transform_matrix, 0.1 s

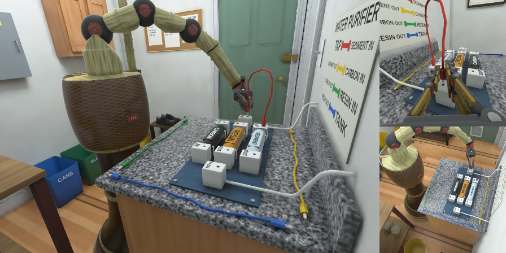R 591 364 114, 57 -82 -12, -82 -57 2, 14. Base. Camera 955 -459 357, -62 70 -36, 76 64 -6
matrix: 0.082 -0.820 0.566 0.591 -0.087 -0.572 -0.816 0.364 0.993 0.018 -0.118 0.114; gripper: 0.014
base: 0.000 0.000 0.000

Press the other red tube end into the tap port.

matrix: 0.083 -0.819 0.568 0.592 -0.083 -0.573 -0.815 0.364 0.993 0.020 -0.116 0.110; gripper: 0.000
